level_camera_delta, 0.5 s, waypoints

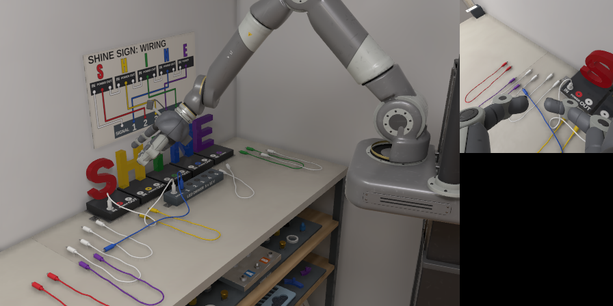R -261 583 1301, -70 65 -29, -18 24 95, 22, tips 0 -24 158, 30 124 157, 0 22 160, -30 125 157. Base. Camera 804, 0 40 92, 100 1 0

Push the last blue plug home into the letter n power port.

R468564439529445533499t500500500i500501500m500500500r500500500 B500500500
